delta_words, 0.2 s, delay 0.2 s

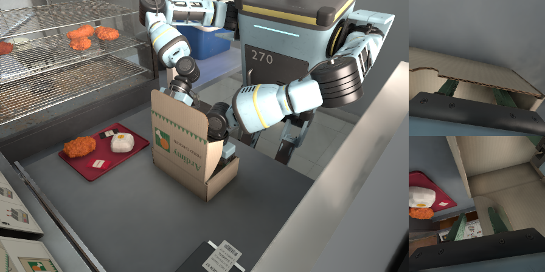R -126 483 667, -39 65 -66, 81 -10 -57, 49. L 52 615 611, 0 100 0, 75 0 -66, 68. Base. Camera 630, 2 61 79, 100 -3 0

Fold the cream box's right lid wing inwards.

R left 16 down 4 near 42 tipleft 1 open 1 L right 1 down 16 tipaway 0 B500500500
